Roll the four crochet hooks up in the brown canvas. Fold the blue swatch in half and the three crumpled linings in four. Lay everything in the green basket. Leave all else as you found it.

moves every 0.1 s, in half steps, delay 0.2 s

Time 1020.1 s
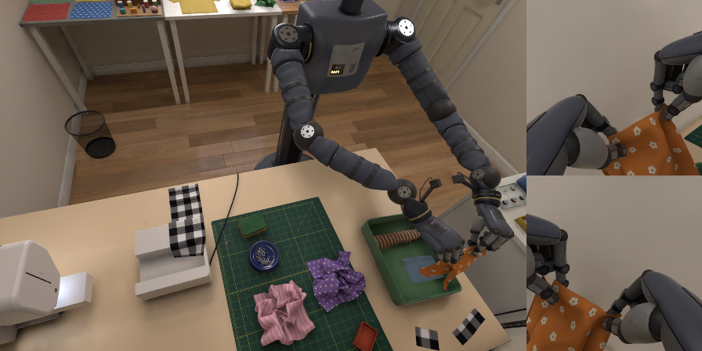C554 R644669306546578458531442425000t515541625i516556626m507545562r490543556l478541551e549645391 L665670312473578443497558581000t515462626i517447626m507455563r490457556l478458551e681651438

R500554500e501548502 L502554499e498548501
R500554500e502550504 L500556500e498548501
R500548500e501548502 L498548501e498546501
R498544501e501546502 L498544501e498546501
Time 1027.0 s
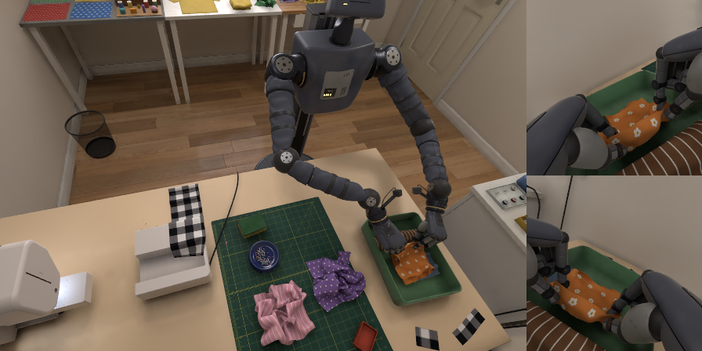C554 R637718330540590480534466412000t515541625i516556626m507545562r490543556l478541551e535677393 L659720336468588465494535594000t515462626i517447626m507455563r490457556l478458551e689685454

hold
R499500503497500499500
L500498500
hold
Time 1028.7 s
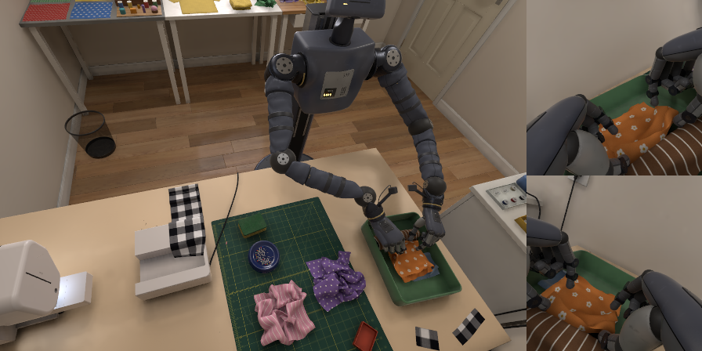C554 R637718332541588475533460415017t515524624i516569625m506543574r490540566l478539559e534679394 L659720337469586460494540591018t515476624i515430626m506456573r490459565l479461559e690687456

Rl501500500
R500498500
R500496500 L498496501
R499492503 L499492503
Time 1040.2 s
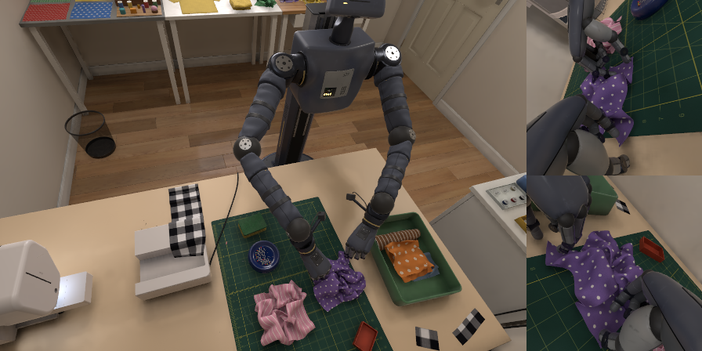C554 R566728315505600505570500429014t515526625i515567626m506543574r490540566l479539559e501666393 L600728329511597480569507572013t514474625i515436626m506457574r490460566l479460559e650673424

Rt500506500i501494500 Lt501493500i501506500
Rt500506500i501493500 Lt501494500
Rt500507500i501493500 Lt501495500i501507500
Rt500507499i501493499 Lt501494499i501507499
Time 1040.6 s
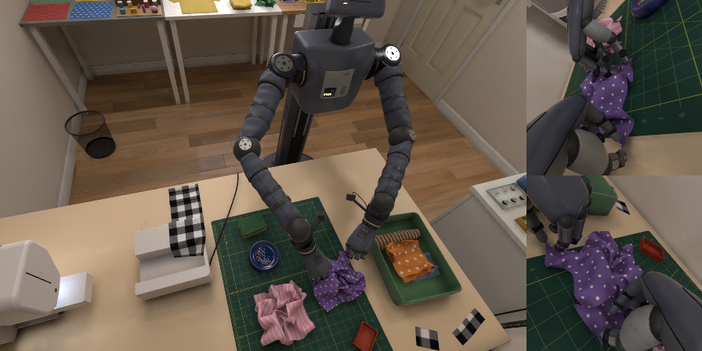C554 R566728315505600505570500429007t515530625i516562626m506543574r490540566l479539559e501666393 L600728329510597479569508572002t514467625i516443626m506457574r490460566l479460559e650674424

Rt500507499i501492499 Lt501494500i501507499
R498508501t500507499i501493499 L502508499t500495500i501508498
Lt500496500
Rt500505500i501495499 Lt500494499
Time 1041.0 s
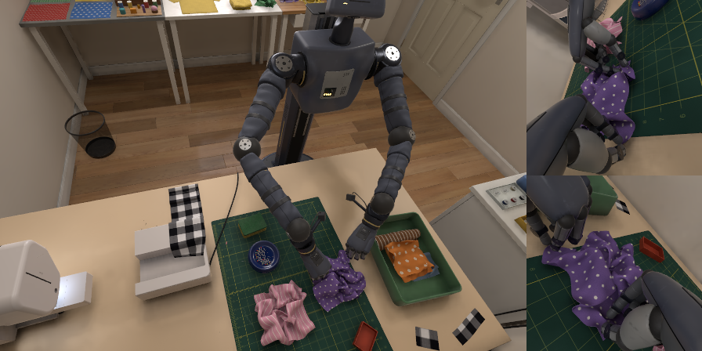C554 R565728315505600505570500429000t515537625i516554626m506543574r490540566l479539559e501666393 L600728329510597479570508571000t515461625i516447626m506457574r490460566l479460559e650674424

Rt500506500i501495499 Lt500493500
Rt500501500i501494499
Rt500501499 Lt501493499
Rt500507498 Lt501492497i501508497r500500499
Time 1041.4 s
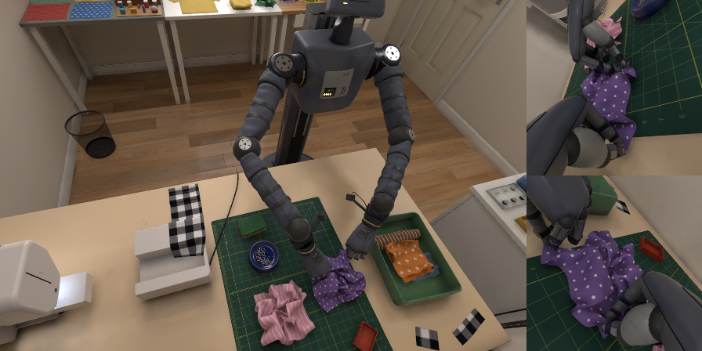C554 R565728315505600505570500429000t515538626i517554626m506543574r490540566l479539559e501666393 L600728329510597479570508571000t514459626i517448626m506457574r490460566l479460559e650674424

R500508500t500513496i501491497m500500498r500500498l500500498 Lt501487496i502512496m501500497r500500497l500500498
Rt501518495i502487495m500500497r500500497 Lt500498499i500502500m501500498
Rm500500497l501500497 L502506499t502485495i503515494m500500497
Rm500500497r500500497 Lm500500497r500500497l501499498
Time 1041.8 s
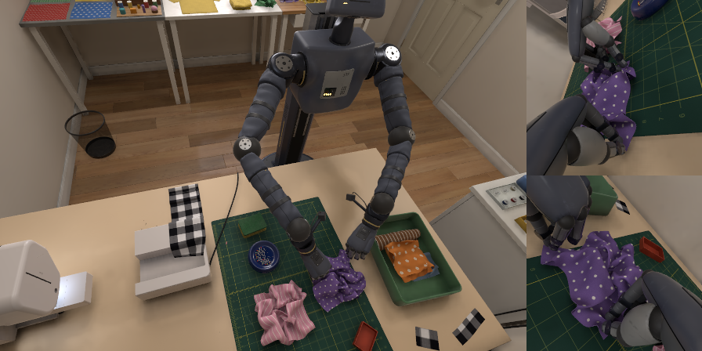C554 R565728315505600505570500429000t515537625i517552626m506544573r490540565l479539558e501666393 L600728329510597480569508572000t514458626i516448626m506457573r490460565l479460558e650674424

Rt501519495i501486495m500500497r500500497l501501498 Lm500500497l501499498
R500508500m500500497l500500498 Lt502484495m500500497r500500497l501499498
Rm500500497r500500497l500500498 Lm500500497r500500497l500500498
Rm500500497l500500498 L502508499m500500497l500500498
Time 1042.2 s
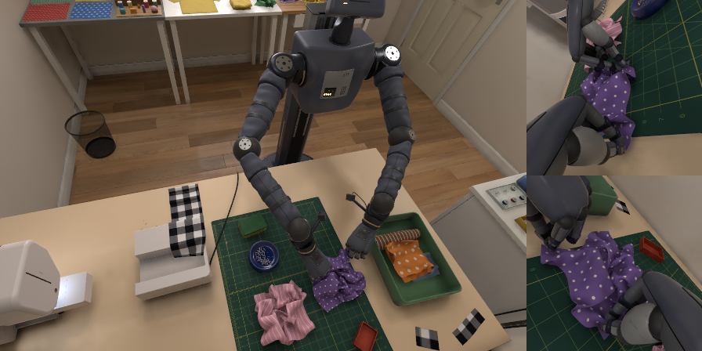C554 R566728315505600505570500429000t514538626i517551625m506544569r490540561l479540556e501666393 L600728329510597479569508571000t514458625i520450626m506456569r491460562l479460556e650674424

Rt502518494m500500497r500501497l500501498 Lm500500497r500500497l500500498
Rm500500497l500501498 Lm500500497r500499498l500499498
R499508498m500500497l500501498 Ll500499498
Rm500501498r499501498 Lm500499498r499499499
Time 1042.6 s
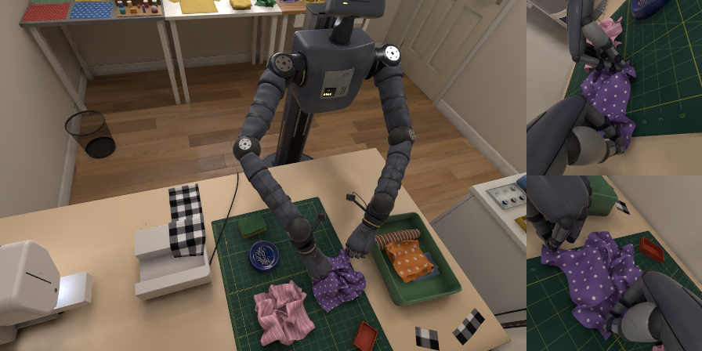C554 R566728315505600505570500429000t514539626i517551626m506544565r490541558l479540553e501666393 L600728329510597479569508571000t514457625i520449626m506456565r491460558l479459553e650674424

Rl500501499 Lr499499499l500499499
Rm500501499 Lm500499499
Rr500502499 Lr500499499l500500499
Lr500499499
Lr500498499
R499510498
hold
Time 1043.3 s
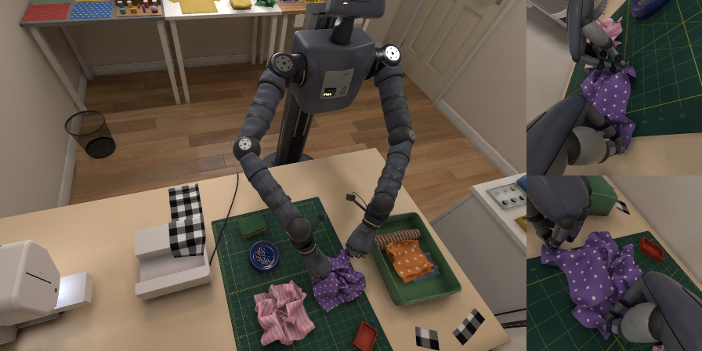C554 R566728315505600505570500429000t514539626i517551626m506545563r490543556l478542551e501666393 L600728329510597479569508571000t514457625i520449626m506455563r490457556l478458551e650674424

hold
R499508498
hold
hold
hold
hold
R500510500
hold
R499508498
hold
hold
R500510500
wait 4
Rt502521493i503483493 Lt503483494i500517493
Rt503528489i504477489 Lt504476490i502523489
Rt504530488i505475488 L502508499t504474489i502525487
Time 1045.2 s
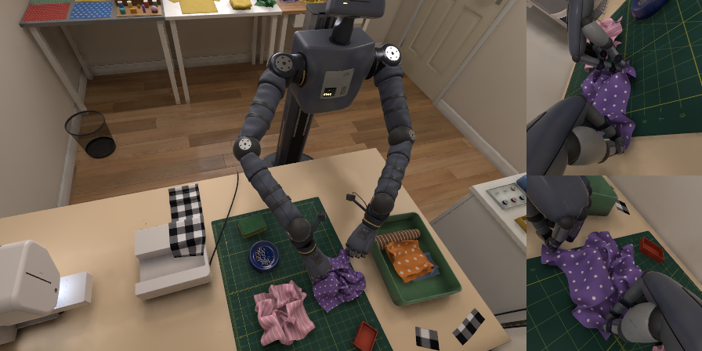C554 R566728315505600505570500429000t514539626i517551626m506545563r490543556l478542551e501666393 L600728329510597479569508571000t513457625i520449626m506455563r490457556l478458551e650674424

Lt505473489i504525487
R500506500 L502504499
R498504501 L500500500e505492497
R497498504 L500494500e509486495
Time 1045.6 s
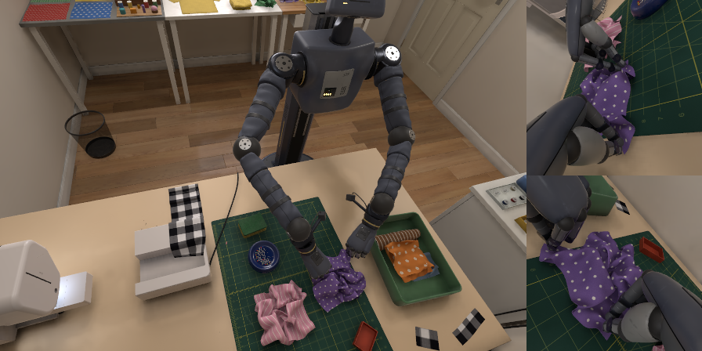C554 R566728315505600505570500429000t514539626i517551626m506545563r490543556l478542551e501666393 L600729329510597479569508571000t510457625i517451625m506455563r490457556l478458551e650674424

R498490505 L500486500t507477491i504521490e511486494
R497482508 L499480503t507475490i504523489e512488496
R497476508t504529488 L500476504t507474489i504524488
R497476508 L502476504t507473489
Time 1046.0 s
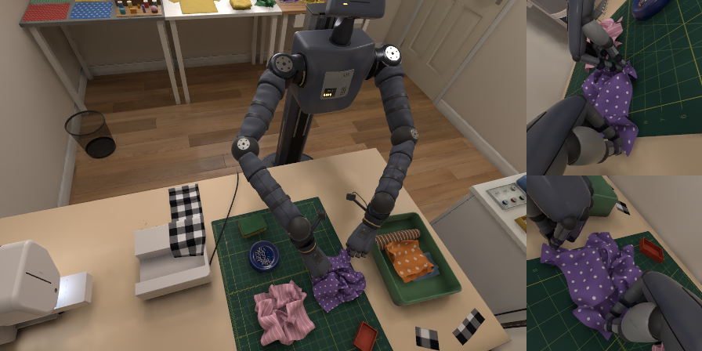C554 R565726316505600505570500429000t514540626i517551626m506545563r490543556l478542551e499665393 L600726329510597480569507572000t510457625i517451625m506455563r490457556l478458551e653671423

R497478508 L499476503t505499500i499498501m500500501r500500501l501500501
R497480508 L499478503t505500500m500501505r500502505l501502504
R499482507 L499482503m500501507r500502507l501502506
R500486504 L501488502t504493497i502507498m500501506
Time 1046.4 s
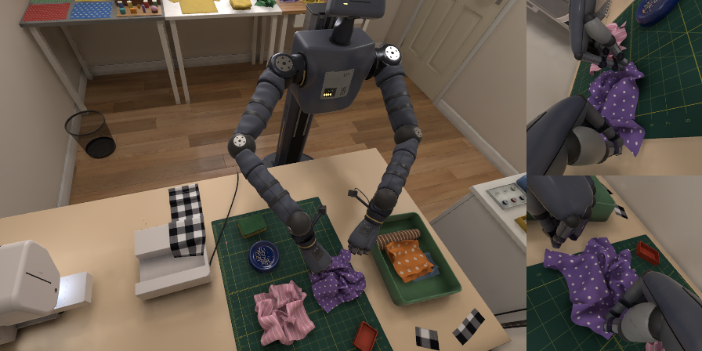C554 R565721318505600505570500429000t514540626i517551626m506545563r490543556l478542551e496663394 L600721330510597480569507572000t512458625i517448626m506455564r490458557l479459552e655669423

R499490503 L500492500t503496498i501504499
Lt503496498
Lm500500501
Lt503495499i501504499
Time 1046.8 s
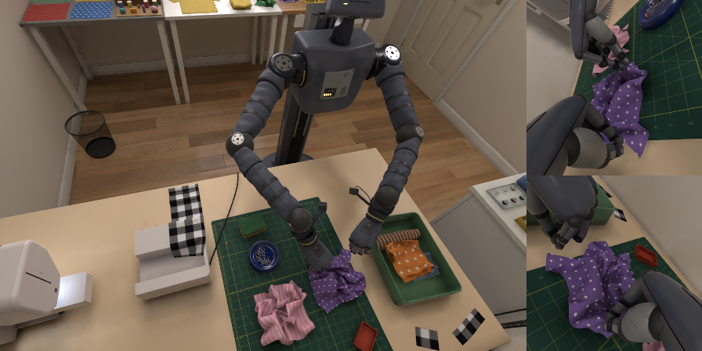C554 R564719319505600505570500429000t514540626i517551626m506545563r490543556l478542551e495662394 L600719330510597480569507572000t512459624i517449626m506456570r490459563l479460557e655669423

Lt503494498m500500499r500500499l500500499
Lt502494498
Lt502495498i500503499
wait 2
Li500502499
hold
Lt502497499i500500499
Lt502498499i500497500m500500501r500500501l500500501
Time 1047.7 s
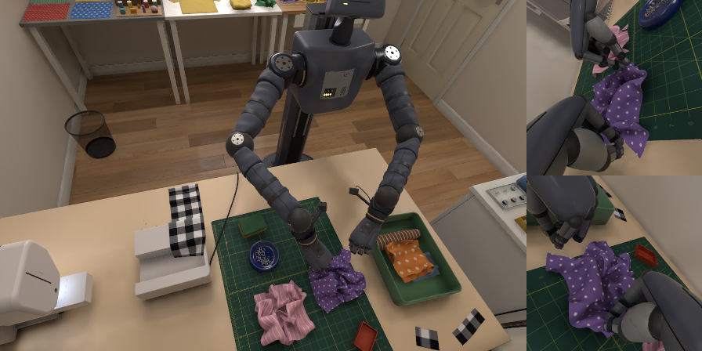C554 R564719319505600505570500429000t514540626i517551626m506545563r490543556l478542551e495662394 L600720330510597480569507572000t512461624i518451625m506456569r490459562l479460556e655669423

L501500502500498500500t502503500i500492502m500500502
L500500500501494502500t502512500i498481503m500500504r500500502l500500502
L500500500502488504500t501516500i498478501m500500504r500500502l501501503
L501500497503484505500t501514500i498481500r500500502
L501500497503480505500i499491498
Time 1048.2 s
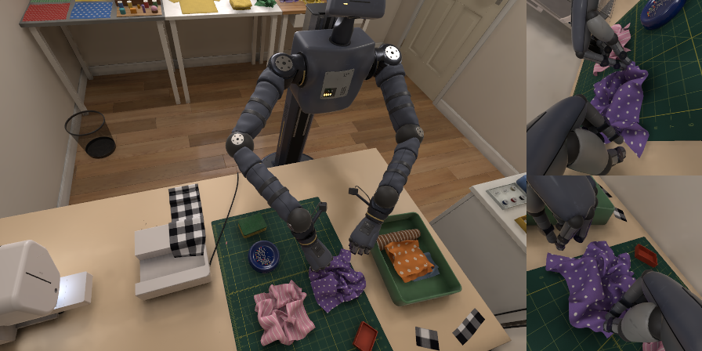C554 R565719319505600505570500429000t514540626i517551626m506545563r490543556l478542551e495662394 L600720330510598481566508575008t514470624i517438628m506457573r490459564l478461558e655669423

L500500496504478507500t500502500r500501501
L500500496504476507500r500501501
L500502496504476507500t500499500i499500500
L499502494504476507500
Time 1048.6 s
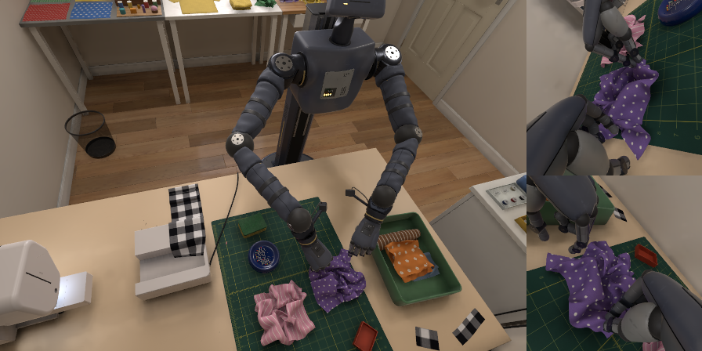C554 R565719319505600505570500429000t514540626i517551626m506545563r490543556l478542551e495662394 L600720329508599485553508585020t514477624i516429626m506456574r490460566l479461560e654670423

L498502492504476507500
L498504492504476507500e487490493
L499508494503478505500e490482489
L498514492502484504500e486486491
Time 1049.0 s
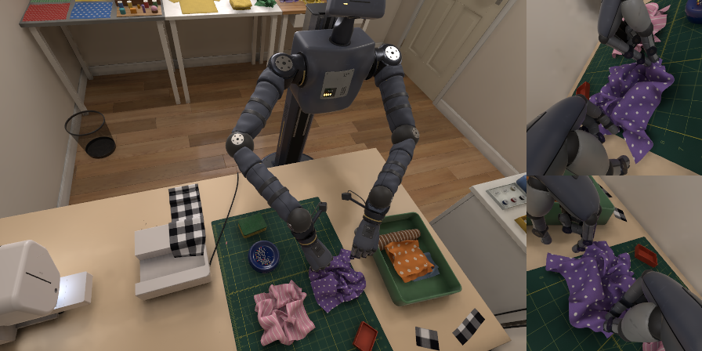C554 R564719319505600505570500429000t514540626i517551626m506545563r490543556l478542551e495662394 L599721328505599490536508593019t514477624i515429626m506456574r490460566l479461560e651669422

L496522493501492502500e481496494
L496522493501496502500e484498495
L495518496e487498498
L499510498e495498498
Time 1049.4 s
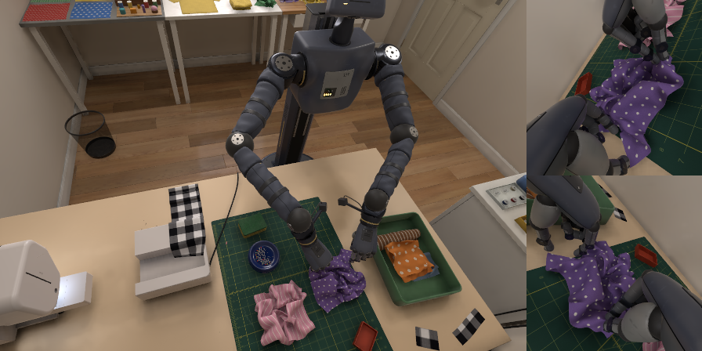C554 R564719319505600505570500429000t514540626i517551626m506545563r490543556l478542551e495662394 L598725327503600491528508596019t514477624i515429626m506456574r490460566l479461560e648667421

hold
Li500501499
hold
L500502500
L498512501t501499500i500501500
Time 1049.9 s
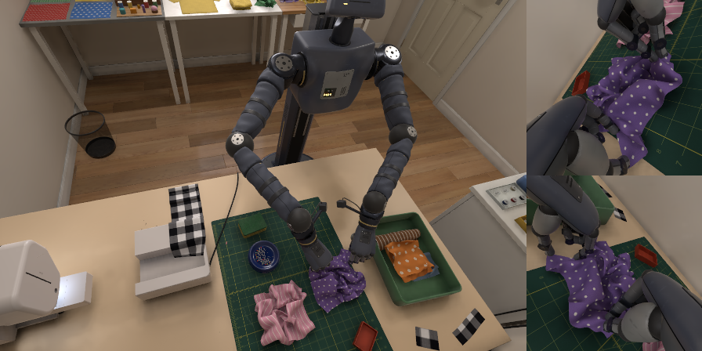C554 R564719319505600505570500429000t514540626i517551626m506545563r490543556l478542551e495662394 L598726326503600491528508596018t514477624i515430625m506456574r490460566l479461560e647667420

L497520499
L497516499
L500506500
hold
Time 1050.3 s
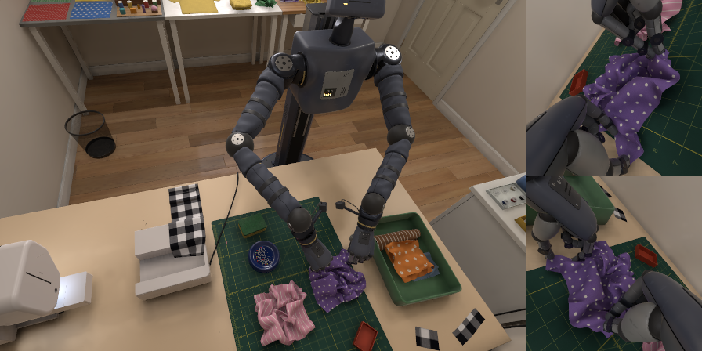C554 R564719319505600505570500429000t514540626i517551626m506545563r490543556l478542551e495662394 L598728326503600491528508596018t514476624i515431625m506456574r490460566l479461560e645668421

L502508499
hold
hold
hold
Lt501495500i500505500
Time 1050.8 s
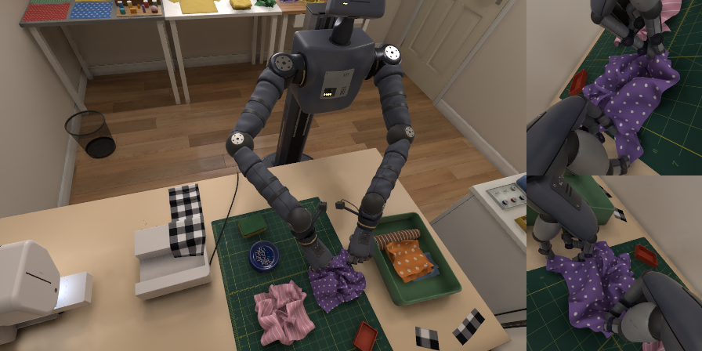C554 R564719319505600505570500429000t514540626i517551626m506545563r490543556l478542551e495662394 L598728326503600491528507596018t514476624i515431625m506456574r490460566l479461560e645668421

hold
Li500505500
Lt500495500i500505500
Lt500495500i500505500
Lt501494500i501506500
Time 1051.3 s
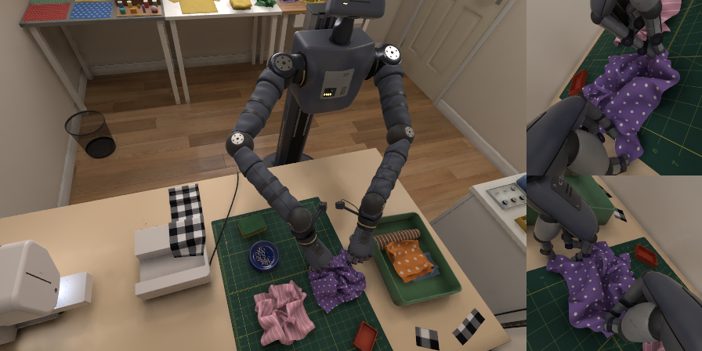C554 R564719319505600505570500429000t514540626i517551626m506545563r490543556l478542551e495662394 L598728326503600491528507596013t514474625i515436626m506456574r490460566l479461560e645668421

Lt501494500i501506500
Lt501493500i501506500
Lt501494500i501506500
Lt501494499i501507499
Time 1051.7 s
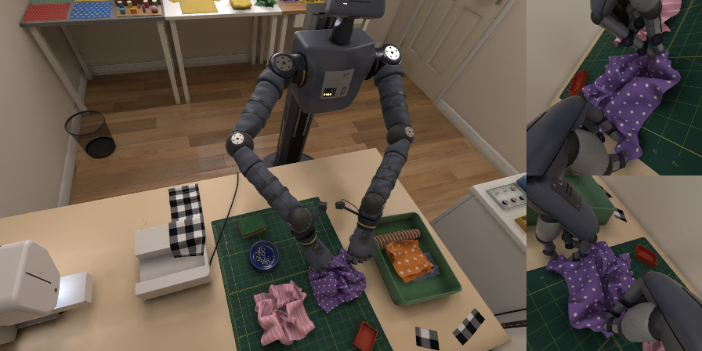C554 R564719319505600505570500429000t514540626i517551626m506545563r490543556l478542551e495662394 L598728326503600491528508596005t515469625i516441626m506456574r490460566l479461560e645668421

L501510502t500494500i501508499
Lt500494500i500504499
L502510504
Lt500493500
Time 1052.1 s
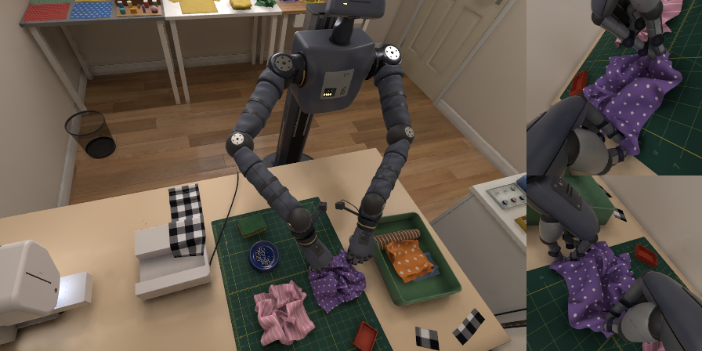C554 R564719319505600505570500429000t514540626i517551626m506545563r490543556l478542551e495662394 L598728326503599490528508596000t515462625i516445627m506456574r490460566l479461560e645668421

Lt500493499
Lt500493499
Lt501495498i501507498
Lt501491496i502512496m500500498r500500498l500499498
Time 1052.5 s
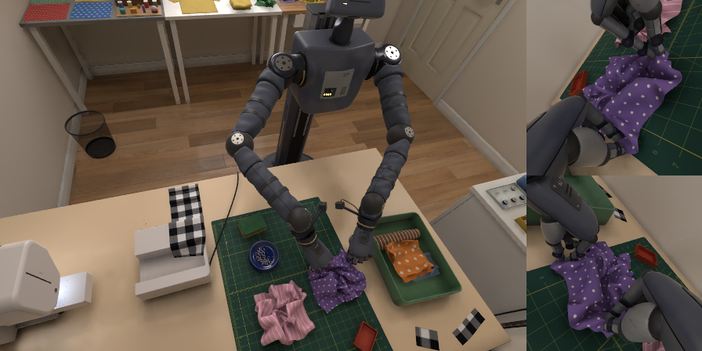C554 R564719319505600505570500429000t514540626i517551626m506545563r490543556l478542551e495662394 L598728326503599490528508596000t514459625i516443627m506456574r490460566l479461560e645668421

Lt502487495i503516495m500500497r500500497l500500497
Lt502486495i503516495m500500497l501500497
Lm500500497r500500497l501500497
Lm500500497r500500497
Lm500500497l500500498
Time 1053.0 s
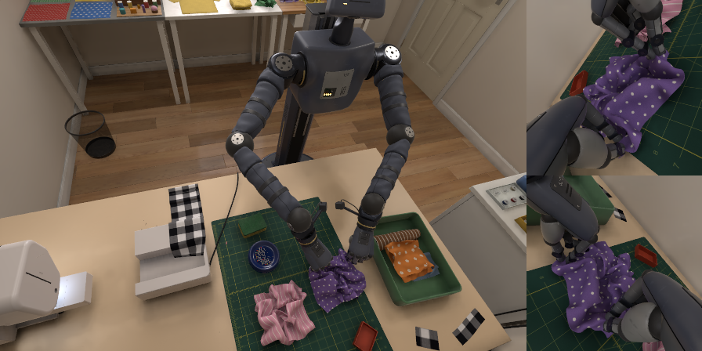C554 R564719319505600505570500429000t514540626i517551626m506545563r490543556l478542551e495662394 L598728326503599490528508596000t515459625i517446626m506456571r490460563l479461557e645668421

Lm500500497r500500497l500500498
Lm500500497l500500498
Lm500500497r500499497l500499498
Lm500500497l500499498
Lm500500497
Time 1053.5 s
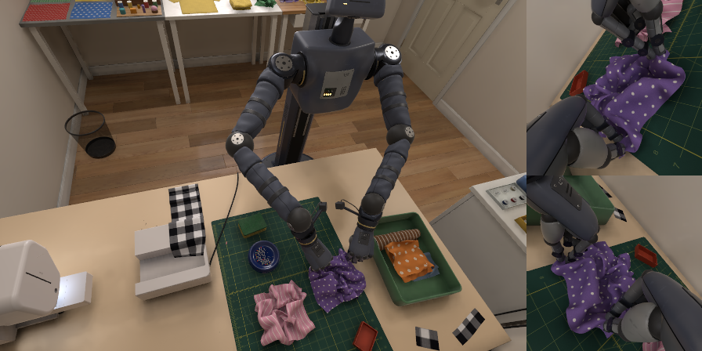C554 R564719319505600505570500429000t514540626i517551626m506545563r490543556l478542551e495662394 L598728326503599490528508596000t515459625i517446626m506456566r490460559l479461553e645668421

Lm500499498r499499499l500499499
L502508504
Lm500499499l500499499
L503510501r500499499l500499499
hold
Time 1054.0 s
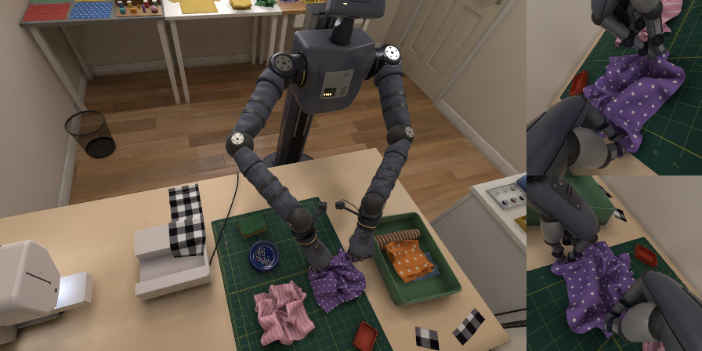C554 R564719319505600505570500429000t514540626i517551626m506545563r490543556l478542551e495662394 L598728326503600491528508596000t515459625i517446626m506455563r490459557l478459551e645668421

Lr500498499
hold
hold
hold
L501508502
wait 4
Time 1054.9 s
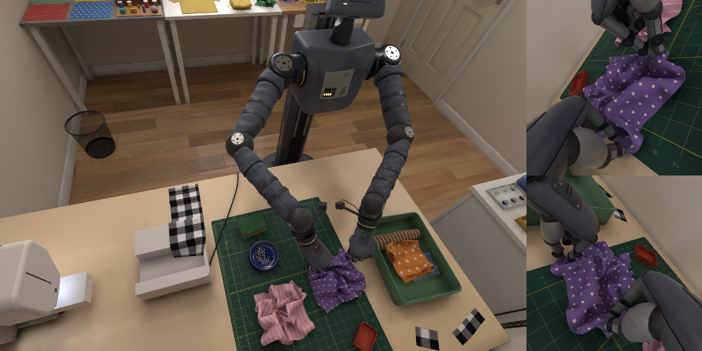C554 R565719319505600505570500429000t514540626i517551626m506545563r490543556l478542551e495662394 L598728326503599491528508596000t515459625i518447626m506455563r490457556l478458551e645668421

L501510502
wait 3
Lt502483494i502516494
Lt502475490i503523489m500500501l500500501
Lt503474489i504525488
L501508502
L504506503l501500500
L504502503m500500499e506494499
L504496503e510486497
L504490503e512486496
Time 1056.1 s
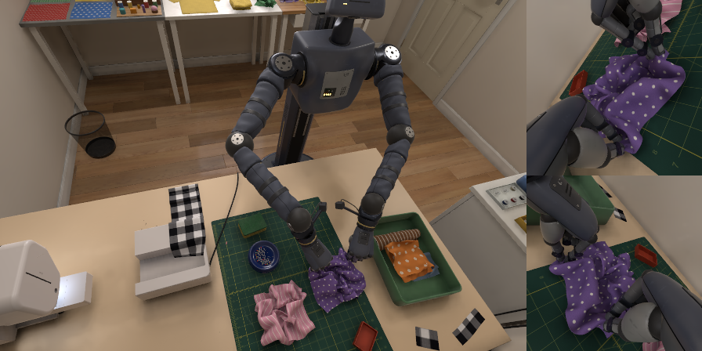C554 R564719319505600505570500429000t514540626i517551626m506545563r490543556l478542551e495662394 L598728326503600491528508596000t514459625i516447626m506455563r490457556l478458551e646668421

L502482504e512490498
L503476505e514490497
L503474505e515488499
L503478505
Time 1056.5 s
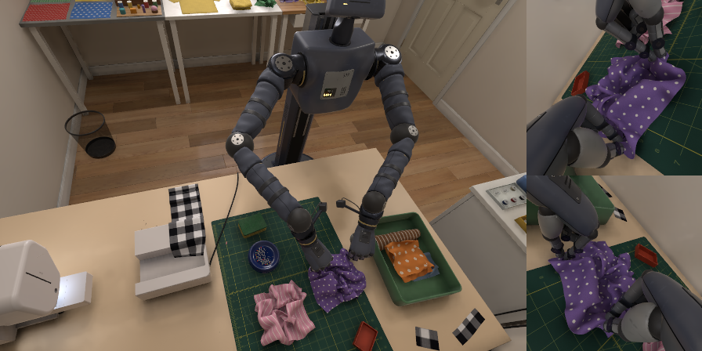C554 R564719319505600505570500429000t514540626i517551626m506545563r490543556l478542551e495662394 L598725327503600491528508596000t513458625i516447626m506455562r490457556l478458551e648665420

L502482504
L501484502
L501486502
L501490502
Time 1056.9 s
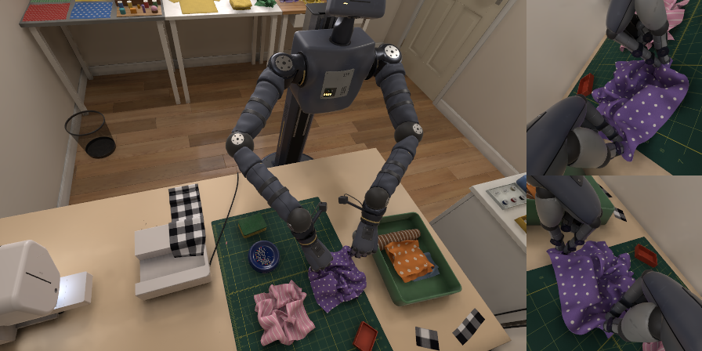C554 R564719319505600505570500429000t514540626i517551626m506545563r490543556l478542551e495662394 L599721328503600491528508596000t513458625i516447626m506455562r490457556l478458551e651663420

hold
hold
hold
R499492503 L502492504
R498484505 L504482507
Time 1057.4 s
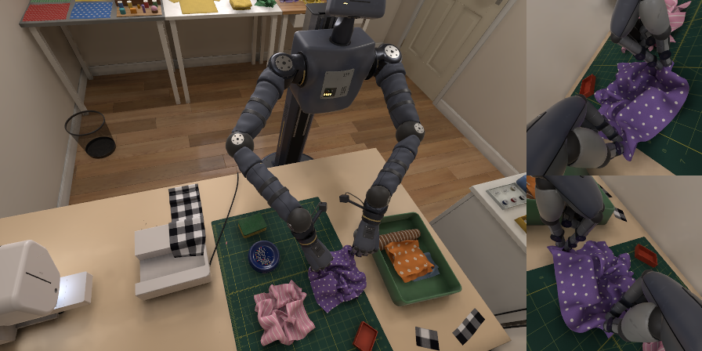C554 R565719319505600505570500429000t514540626i517551626m506545563r490543556l478542551e495662394 L599720328503600491528508596000t513458625i516447626m506455562r490457556l478458551e651663420

R497478506 L505478509501500502500
R497478506 L505478509
R497476508501500497500 L505476509501500502500
R497476508 L504474512501500502500
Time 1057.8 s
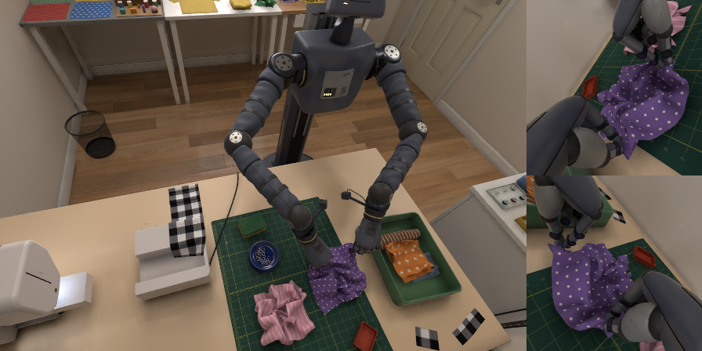C554 R564715320505600505570500429000t514540626i517551626m506545563r490543556l478542551e493660395 L600715329502600491528508596000t513458625i516447626m506455562r490457556l478458551e655662420

R497474511 L505474513501498502500
R498472513 L505472513502498504500
R496472513 L506472515
R496472513501500497500 L506472515
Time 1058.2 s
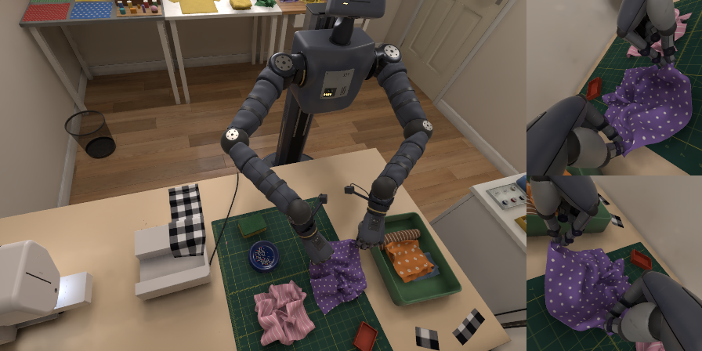C554 R563710322506600505570500429000t514540626i517551626m506545563r490543556l478542551e490658395 L600710332501600492527507596000t513458625i516447626m506455562r490457556l478458551e659660421

R497472515 L502472517502500504500e522484502
R495472516501500497500 L503472519
R496474518 L504472521502498504500
R494474519502502499500 L505474522503498505500
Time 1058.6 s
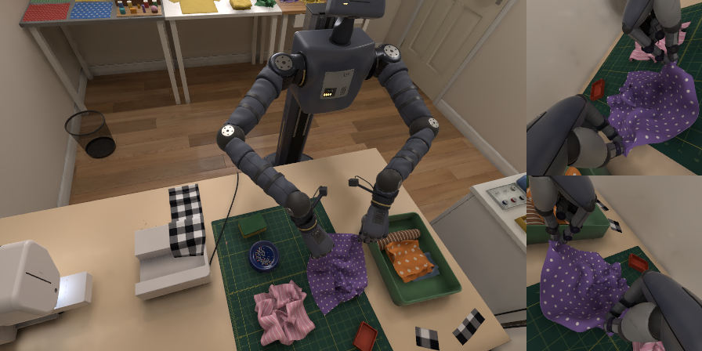C554 R563704325508600506570499429000t514540626i517551626m506545563r490543556l478542551e487656397 L601704335499600493527507596000t513458625i516447626m506455562r490457556l478458551e664657421

R495474521503502496500 L505474522503498505500
R496474522e481482507 L503474523503498505500
R497474524503502496500 L502474526503500505500
R498474526 L502476526503500505500
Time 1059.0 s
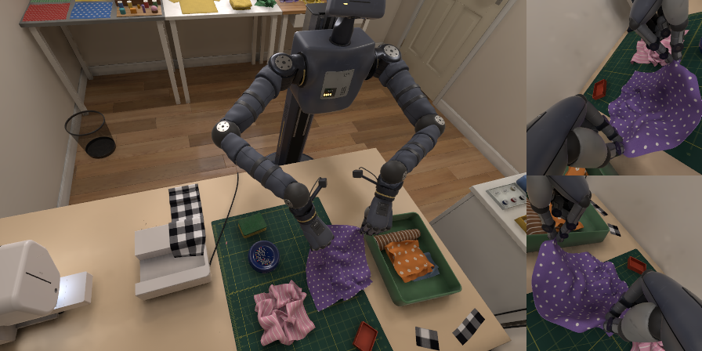C554 R562699329509599506569498428000t514540626i517551626m506545563r490543556l478542551e484655398 L602699340496600494525507597000t513458625i516447626m506455562r490457556l478458551e667656423

R498476526 L502476526503498505500
R498478526503500496500 L501478529503498505500
R499480528503502496500 L501480529503500505500
R500482530 L501480529503500505500
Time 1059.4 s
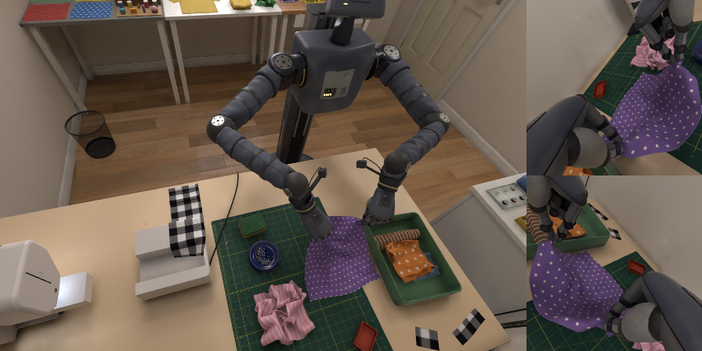C554 R561693335512599507569497427000t514540626i517551626m506545563r490543556l478542551e479651401 L602693346491600496524506597000t513458625i516447626m506455562r490457556l478458551e673655425

R499482528502502499500 L502482530503498505500
R499482528503502496500 L504484529502498504500
R497484529 L503486528502498504500
R499486528 L501486529502498504500e519494510
